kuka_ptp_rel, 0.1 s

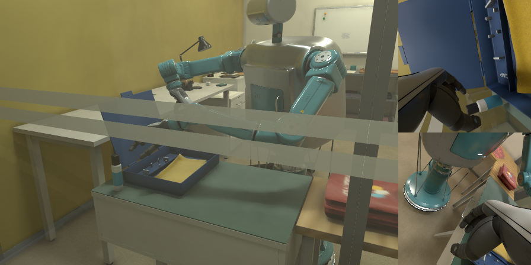R joints 84 52 -70 112 100 -86 -62, 439 -198 121, 17 -19 -97, -48 84 -25, 36, tips 15 21 124, 21 71 125, 4 72 125. L joints 64 20 -52 84 32 -41 -46, 713 56 120, 82 11 -56, -18 98 -6, 35, tips 15 -12 124, 15 -81 125, 6 -43 74. Torso joints 207. Base. Camera 975 968 471, -45 -84 -30, -88 47 -2

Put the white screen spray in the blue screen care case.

R: PTP_REL {A1 -0.39, A2 1.97, A3 0.51, A4 0.77, A5 0.60, A6 -0.19, A7 -1.13}
R: GRIP(35.4)
L: PTP_REL {A1 -0.26, A2 0.21, A3 -0.91, A4 -0.70, A5 -0.94, A6 3.47, A7 -2.02}
L: GRIP(35.4)
